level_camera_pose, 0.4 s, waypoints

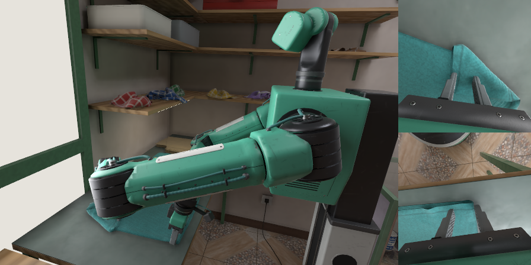R -53 565 639, -19 98 10, -23 6 -97, 40. L -301 566 726, 0 100 0, -100 0 8, 32. Base. Camera 1387, 1 28 96, 100 -5 0
R487641410481598510477506403040 L425642431500600500400500508032 B500500500

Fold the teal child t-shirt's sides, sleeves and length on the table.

R487642410
